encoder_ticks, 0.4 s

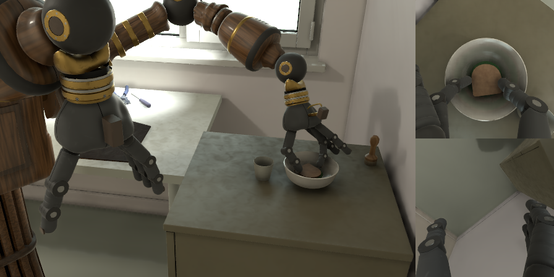R joints 112 -21 5 9 -115 -67, 666 16 257, 0 0 -100, 0 100 0, 126, tips 0 -75 145, 23 74 147, 0 74 147, -23 74 147. L joints -27 120 80 -40 45 -127, 597 598 48, 44 -13 -89, -31 -95 -2, 43, tips 0 31 145, 23 -101 131, 0 -29 147, -23 -101 131. Torso joints 637. Camera 1117 -205 598, -66 59 -46, 67 74 0
3323,1808,2102,2146,737,1291,126,0,-75,145,23,74,147,0,74,147,-23,74,147,1743,3409,2955,1596,2557,600,43,0,31,145,23,-101,131,0,-29,147,-23,-101,131,637

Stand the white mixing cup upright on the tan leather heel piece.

3322,1808,2103,2146,737,1291,126,0,-75,145,23,74,147,0,74,147,-23,74,147,1765,3413,2957,1582,2576,618,47,0,33,145,23,-102,130,0,-31,147,-23,-102,130,637
